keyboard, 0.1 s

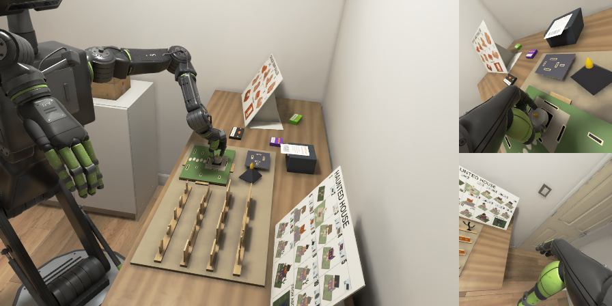R -253 378 528, 0 100 0, 83 0 -56, 96, tips 15 -12 123, 21 106 124, 4 106 125, -13 107 122, -28 104 102. L 0 756 1217, -1 100 0, -63 0 -78, 19, tips 15 -24 124, 15 -71 126, 6 -44 67, -10 -42 59, -22 -41 54. Base. Camera 806, 3 52 86, 100 -7 0

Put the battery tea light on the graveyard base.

L> f2 x15
